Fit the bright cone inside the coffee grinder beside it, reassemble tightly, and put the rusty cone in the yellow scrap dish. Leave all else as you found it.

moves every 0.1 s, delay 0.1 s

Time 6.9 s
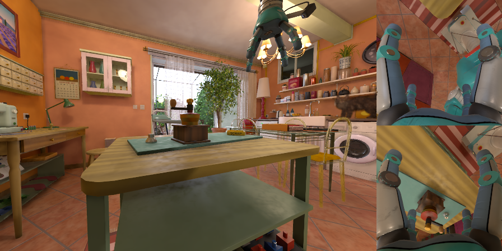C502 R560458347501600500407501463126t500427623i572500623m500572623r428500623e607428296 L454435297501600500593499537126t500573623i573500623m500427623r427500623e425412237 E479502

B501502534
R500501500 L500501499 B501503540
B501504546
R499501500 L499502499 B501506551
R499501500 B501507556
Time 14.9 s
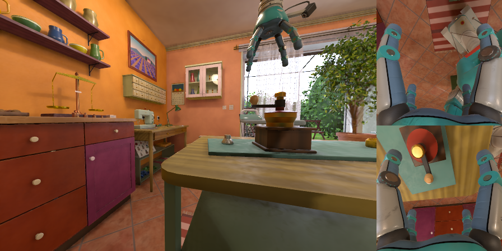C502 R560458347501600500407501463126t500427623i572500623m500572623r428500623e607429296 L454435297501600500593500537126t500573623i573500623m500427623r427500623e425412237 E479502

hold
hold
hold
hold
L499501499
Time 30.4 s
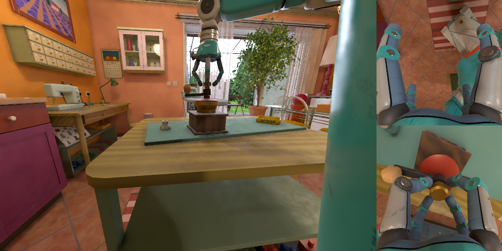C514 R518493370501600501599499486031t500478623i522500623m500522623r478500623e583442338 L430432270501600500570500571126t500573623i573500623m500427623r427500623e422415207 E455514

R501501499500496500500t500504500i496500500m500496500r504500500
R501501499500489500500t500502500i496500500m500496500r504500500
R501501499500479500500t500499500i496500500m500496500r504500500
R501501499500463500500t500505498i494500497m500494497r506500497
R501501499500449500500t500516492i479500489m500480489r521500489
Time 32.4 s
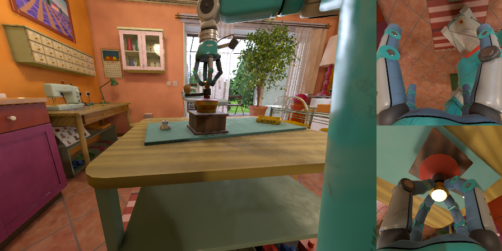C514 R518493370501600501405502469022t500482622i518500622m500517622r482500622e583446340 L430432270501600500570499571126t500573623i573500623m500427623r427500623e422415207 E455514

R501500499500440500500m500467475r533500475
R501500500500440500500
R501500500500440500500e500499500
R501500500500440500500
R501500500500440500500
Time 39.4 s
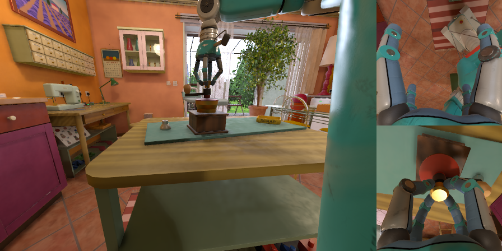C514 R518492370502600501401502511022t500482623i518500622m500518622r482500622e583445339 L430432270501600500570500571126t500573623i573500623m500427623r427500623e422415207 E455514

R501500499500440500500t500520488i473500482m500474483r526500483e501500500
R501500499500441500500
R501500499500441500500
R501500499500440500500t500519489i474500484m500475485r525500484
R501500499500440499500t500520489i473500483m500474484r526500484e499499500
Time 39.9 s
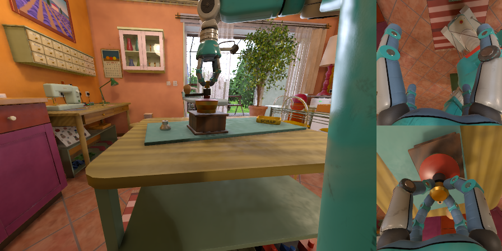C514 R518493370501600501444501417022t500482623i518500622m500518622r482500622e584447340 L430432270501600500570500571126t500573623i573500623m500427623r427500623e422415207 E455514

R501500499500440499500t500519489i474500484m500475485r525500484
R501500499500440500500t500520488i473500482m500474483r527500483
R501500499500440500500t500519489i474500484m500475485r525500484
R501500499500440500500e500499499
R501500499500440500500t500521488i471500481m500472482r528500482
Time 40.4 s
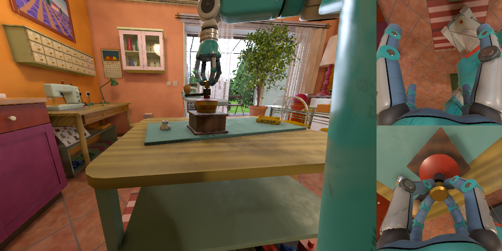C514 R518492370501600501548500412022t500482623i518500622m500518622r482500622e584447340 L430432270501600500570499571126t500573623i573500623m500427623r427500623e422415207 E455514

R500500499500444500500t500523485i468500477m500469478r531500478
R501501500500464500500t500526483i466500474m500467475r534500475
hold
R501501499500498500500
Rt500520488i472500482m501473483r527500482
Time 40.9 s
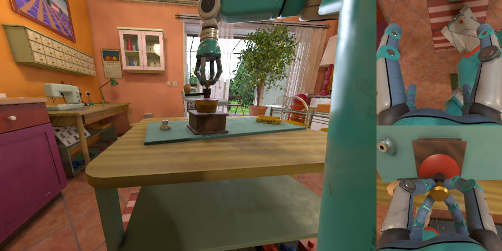C514 R518492370501600501587500450022t500482623i518500622m500518622r482500622e584448340 L430432270501600500570500571126t500573623i573500623m500427623r427500623e422415207 E455514

Rt500514493i480500489m500481490r519500490
R500500499500501500500t500505498i493500497m500493497r507500497
R500500499500503500500t500499500i501500500m500501500r499500500
R501500500500507500500t500498500i501500500m500502500r498500500
R501501500500515500500t500497500i502500500m500502500r498500500
R501501499500532500500t500497500i503500500m500503500r497500500
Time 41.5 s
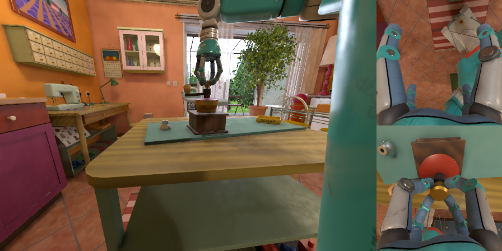C514 R518492370501600501580500440028t500479623i520500623m500520622r480500623e584448340 L430432270501600500570500571126t500573623i573500623m500427623r427500623e422415207 E455514

R501501499501549500500t500496500i505500500m500505500r495500500e500496498
R501501499501557500500
R500500499500559501500m500503501
R500501500500560501500t500499500
R501501500500560500500t500499500e499496499
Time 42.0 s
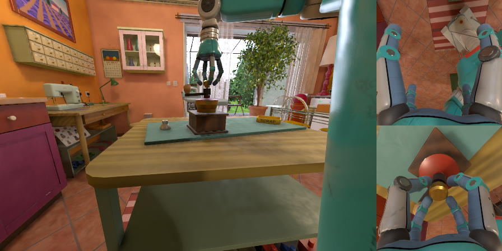C514 R518492370501600501493501400037t500475623i525500623m500525623r475500623e584447340 L430431270501600500570500571126t500573623i573500623m500427623r427500623e422415207 E455514

R500500499500559500500
R500500499500559500500
R501501499500559500500
R501501500500559500500e499495498
R501501499501559500500
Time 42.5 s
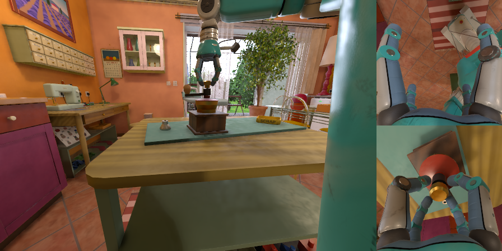C514 R519492370501600501409502459037t500475623i525500623m500525623r475500623e583446339 L430432270501600500570500571126t500573623i573500623m500427623r427500623e422415207 E455514

R500500499501560500500
R500501500500560500500
R501501500500556501500
R501501499500535501500
R501500499500513500500
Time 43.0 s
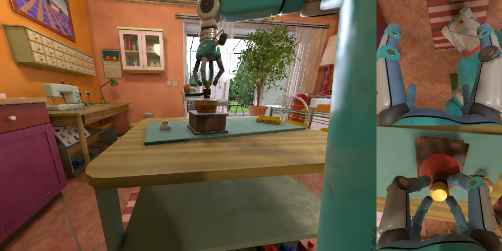C514 R519492370501600501414501551037t500475623i525500623m500525623r475500623e583446339 L430432270501600500570500571126t500573623i573500623m500427623r427500623e422415207 E455514

hold
hold
R500501499500499500500t500504500i496500500m500495500r503500500
R501501499500498500500t500505500r504500500
R501501499500498500500t500505500i496500500m500494500r504500500
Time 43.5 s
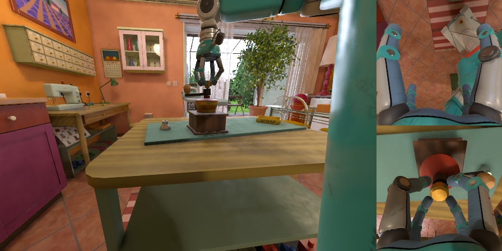C514 R518492370502600501414501552032t500477623i523500623m500523623r477500623e583446340 L430432270501600500570500571126t500573623i573500623m500427623r427500623e422415207 E455514

R501501499500496500500t500505500i495500500m500494500r504500500e500496498
R500501499500489500500t500505500m500497500r504500500
R500501499500479500500t500503500i495500500m500499499r504500500
R501501500500464500500t500502499i499500499m500496498r501500499
R501501500500451500500t500511494i484500492m500481491r515500493
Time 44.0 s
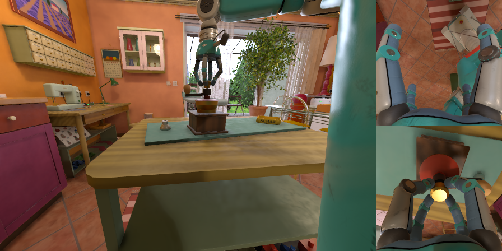C514 R518492370502600501402502522026t500481624i520500624m500521624r480500623e583445339 L430432270501600500570500571126t500573623i573500623m500427623r427500623e422415207 E455514

R501501500500444500500t500521488i471500482m500468481r528500483
R500500499500443500500t500527482i464500473m500461471r535500474e501499499
R500500499500444500500i465500474r534500475
R500500499500443500500m500463472
R501501499500443500500
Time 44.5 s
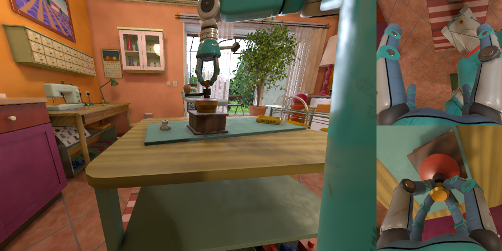C514 R518492370501600501431502428022t500483622i518500622m500518623r482500622e583446340 L430432270501600500570500571126t500573623i573500623m500427623r427500623e422415207 E455514

R501501499500444500500e500500500
R501500499500444499500
R500500499500443499500
R501500499500443500500
R501501499500443500500e501499499
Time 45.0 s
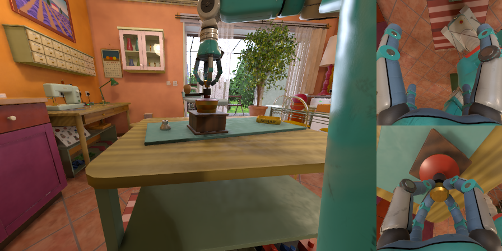C514 R518492370501600501528501404022t500483622i518500622m500518623r482500622e584448340 L430432270501600500570500571126t500573623i573500623m500427623r427500623e422415207 E455514

R501500499500444500500
R501500499500447500500
R501499499500466500500
R501498499
R501498499500498500500
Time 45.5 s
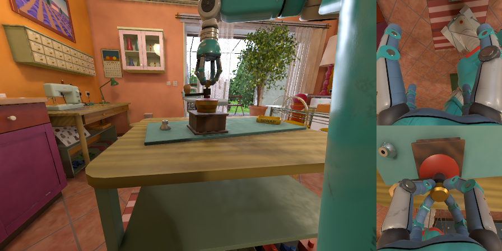C514 R518492370501600501584500445022t500483622i518500622m500518623r482500622e584448340 L430432270501600500570500571126t500573623i573500623m500427623r427500623e422415207 E455514

hold
hold
R500496499500501500500
R500491498500503500500
R495486496500512500500
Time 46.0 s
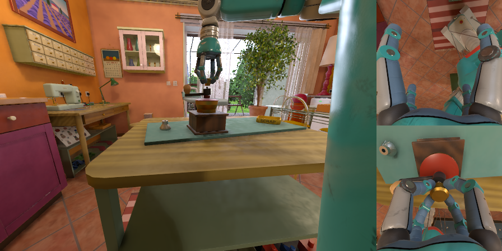C514 R518490370501600501583500444022t500483622i518500622m500518623r482500622e583447340 L430432270501600500570500571126t500573623i573500623m500427623r427500623e422415207 E455514

R487483493500522500500
R474486486500527500500e479486502
R462491479500528500500e471483503
R456496476500528500500e466484503
R455501476500529500500e464487503
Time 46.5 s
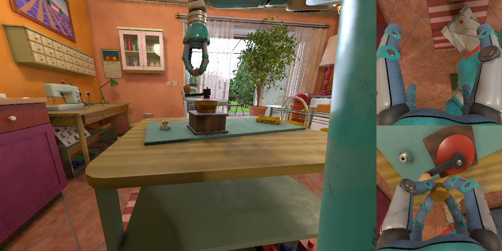C514 R503484362501600501549500413022t500483622i518500622m500518623r482500622e571441341 L430432270501600500570500571126t500573623i573500623m500427623r427500623e422415207 E455514

R455507476500529500500e463488501
R456511476500528500500
R460520477500528501500
R465529480500528501500
R474539485500529500500
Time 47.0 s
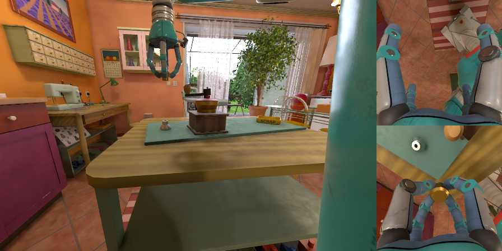C514 R481492350501600501499501400022t500483622i518500622m500518623r482500622e552438342 L430432270501600500570500571126t500573623i573500623m500427623r427500623e422415207 E455514

R482546490500529500500e479505502
R491551495500528500500e486507503
R497551498501528501500
R500547499501528501500
R501541499500528500500
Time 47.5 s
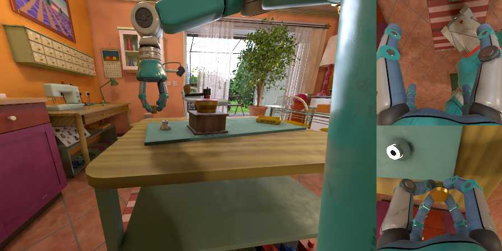C514 R475517347501600501450502414022t500483622i518500622m500518623r482500622e544443344 L430432270501600500570500571126t500573623i573500623m500427623r427500623e422415207 E455514

R501529500500528500500
R501518500500526500500e495500499
R501508499500517501500
R500502499
hold
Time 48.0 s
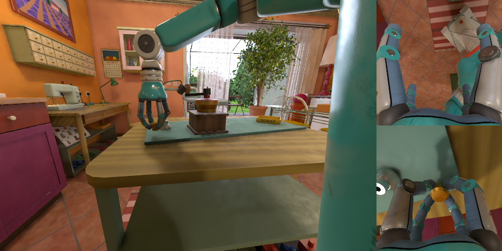C514 R476526347501600501423501437022t500483622i518500622m500518623r482500622e542445345 L430431270501600500570499571126t500573623i573500623m500427623r427500623e422415207 E455514

hold
R501505499
R501509499
R501512500
R500513500
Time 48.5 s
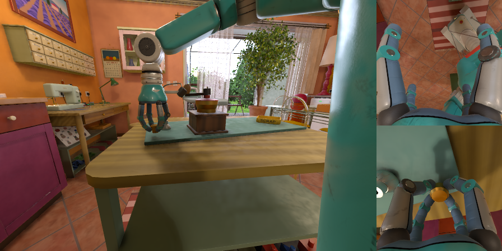C514 R476529347501600501423501436022t500483622i518500622m500518623r482500622e541446345 L430431270501600500570500571126t500573623i573500623m500427623r427500623e422415207 E455514

R500510499
R500506499
R501503499
hold
hold
Rt500520488i472500482m500470481r527500483
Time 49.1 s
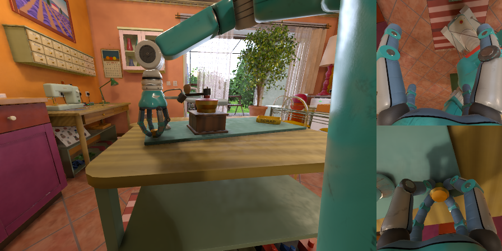C514 R475532347501600501423501436022t500483622i518500622m500519623r482500622e540448346 L430432270501600500570500571126t500573623i573500623m500427623r427500623e422415207 E455514

Rt500507497i490500496m500489496r510500496
R501501500500499500500t500499500i501500500m500501500r499500500
R501499500t500498500i502500500m500502500r498500500
R501494499t500497500i503500500m500503500r497500500
R500486499500501500500t500497500i503500500m500503500r497500500
R500473499500506500500t500488500i511500500m500511499r488500500
R501461500500513500500r490500500e508479491
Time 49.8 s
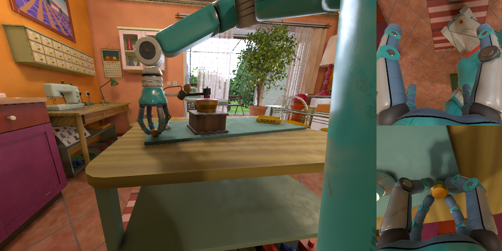C514 R476527347501600501422501437031t500478623i522500623m500523624r478500622e542445345 L430431270501600500570499571126t500573623i573500623m500427623r427500623e422415207 E455514

R501451500500518500500m500508500e509475489
R502447500500520500500i504500500e510476488
R507447502500521500500e513479489
R515450506500522500500r499500501e518482490
R525456512501523500500e526485492
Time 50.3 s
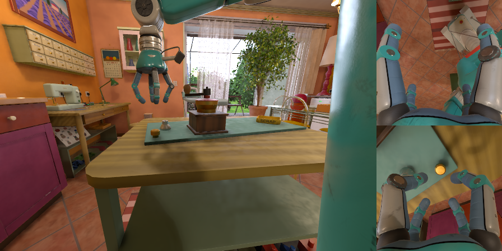C514 R477501348501600501406501467050t500468623i532500623m500532623r469500623e549434340 L430432270501600500570500571126t500573623i573500623m500427623r427500623e422415207 E455514

R535466517500522500500e532491494
R543477522500522500500
R547487524500522499500
R549494525500522499500
R548497524500521500500
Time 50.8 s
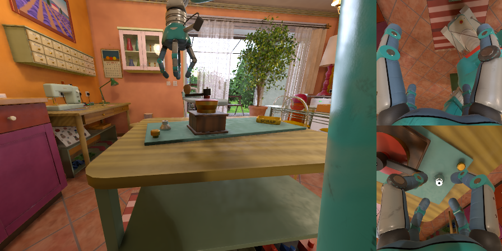C514 R498487359501600501400501508051t500468623i532500623m500532623r468500623e569435338 L430432270501600500570500571126t500573623i573500623m500427623r427500623e422415207 E455514

R546499523500522500500e534510495
R541502520501522500500e527508495
R528504514501522500500
R516506508500520499500
R507505503500513499500
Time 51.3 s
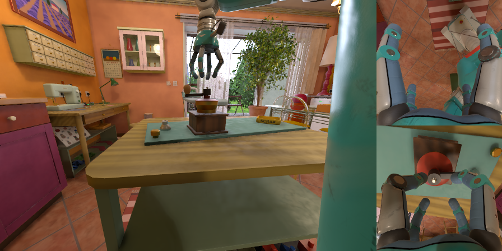C514 R517487370501600501412500547051t500468623i532500623m500532623r468500623e582440337 L430432270501600500570500571126t500573623i573500623m500427623r427500623e422415207 E455514

hold
hold
hold
R500507500500497500500t500505500i495500500m500495500r506500500
R500514500500495500500
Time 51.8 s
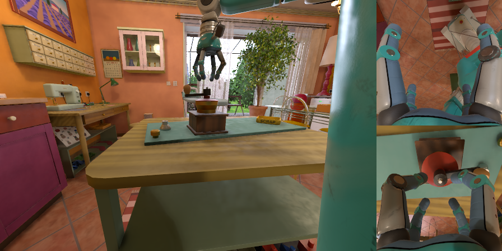C514 R518488370501600501415501553050t500468623i532500623m500532623r468500623e582440337 L430432270501600500570500571126t500573623i573500623m500427623r427500623e422415207 E455514

R500521499500494500500m500495500r506500500
R500524499500493500500t500505500i495500500m500494500r506500500
R501521500500493500500i495500500m500495500r506500500
R501514499500494500500t500504500m500494500r506500500
R500507499t500505500i495500500m500494500r506500500
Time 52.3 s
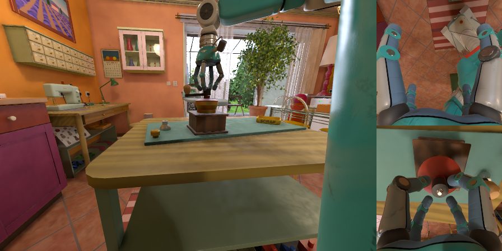C514 R518498370502600500410501543035t500476623i524500623m500524623r477500624e583443338 L430432270501600500570500571126t500573623i573500623m500427623r427500623e422415207 E455514

Ri495500500m500494499r506500499
Rt500505500i495500500m500494499r506500499
Rt500505500i495500500m500495500r506500500
Rt500505500i497500500m500499500r501500500
Rt500508496i487500494m500487494r513500493
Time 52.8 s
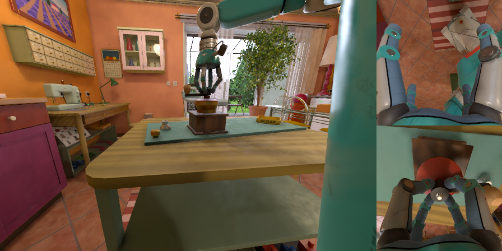C514 R518499370502600501409501541024t500482624i519500624m500519624r482500624e583443338 L430432270501600500570500571126t500573623i573500623m500427623r427500623e422415207 E455514

Rt500516490i475500485m500474484r526500483
Rt500517489i475500484m500473483r527500482
R500496499t500515491i477500486m500476485r524500485
R501491499
R501487499
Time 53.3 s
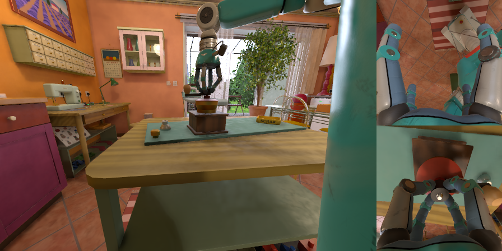C514 R518498370502600501409501542020t500483622i517500622m500517623r484500623e583443338 L430432270501600500570500571126t500573623i573500623m500427623r427500623e422415207 E455514

R500486499
R500485499
R501485500
R505486503
R509488509500501501500t500517491i474500484m500473483r527500483
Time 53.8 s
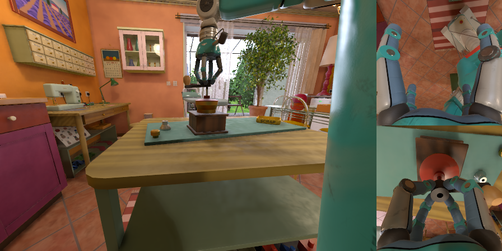C514 R519490370502600501409501541020t500483622i517500622m500517623r484500623e582441338 L430432270501600500570500571126t500573623i573500623m500427623r427500623e422415207 E455514

R518494519500502501500t500519489i472500481m500471480r530500480
R527500529500502500500t500521487i469500478m500468477r532500477
R533506535500503500500
R534509536
R534514536501502500500
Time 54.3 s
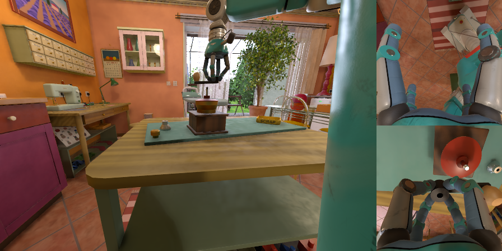C514 R531489384501600500411501545020t500483622i517500622m500517622r484500623e586445338 L430432270501600500570500571126t500573623i573500623m500427623r427500623e422415207 E455514

R533520535501503500500
R528530530
R523539524500502500500
R516546516500503500500
R509549510501503500500
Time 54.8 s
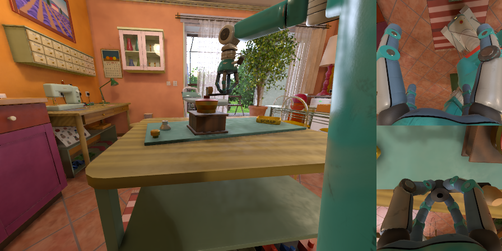C514 R545504400501600500413501549020t500483622i517500622m500517622r484500623e585451341 L430432270501600500570499571126t500573623i573500623m500427623r427500623e422415207 E455514

R504547504501502500500
R501541500500502500500
R500530499500503500500
R500519499
R500509499t500518489i472501482m499471480r529501480
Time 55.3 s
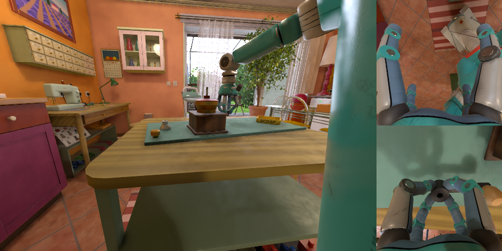C514 R547525402502600500415501553020t500483622i517500622m500517622r484500623e584455343 L430432270501600500570500571126t500573623i573500623m500427623r427500623e422415207 E455514

R500503499500501501500t500514493i478501487m499476486r524501486
Ri478501487m499476486r524501486
Ri477501487r524501486
Rt500515492i477501487r524501486
R501504500i477501487r524501486
